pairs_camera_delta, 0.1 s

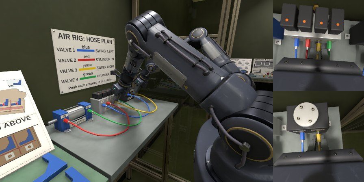R -9 8 982, -45 75 48, 52 -22 83, 13. L -128 56 799, -45 75 49, 53 -21 82, 13. Base. Camera 320, 1 -97 -26

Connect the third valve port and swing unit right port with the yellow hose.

R: position x=-9 y=-1 z=+5 rotation rx=+0.1 ry=-0.1 rz=+0.3 grip=-13 | L: position x=-9 y=-2 z=+5 rotation rx=+0.3 ry=-0.1 rz=+0.2 grip=-13 | base forward=+0 left=+0 turn_left=+0.0
